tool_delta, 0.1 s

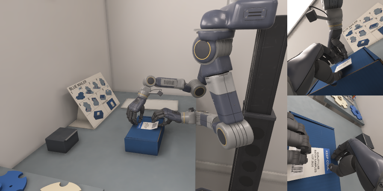R -46 493 913, -3 100 1, -66 -1 -75, 15, tips 16 32 124, 21 61 125, 4 62 125, -12 63 122, -28 65 109. L 59 482 887, -75 65 15, 64 76 -12, 29, tips 15 -23 124, 21 -67 126, 4 -67 125, -13 -68 121, -28 -69 109. Base. Camera 1388, -1 35 94, 100 3 0

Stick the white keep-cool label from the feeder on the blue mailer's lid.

R500498505501500500502t498500500i500504501m500500500l500501500 L467503475494501501505t498505501i500497499m500497500r500497500l500497500 B500500500
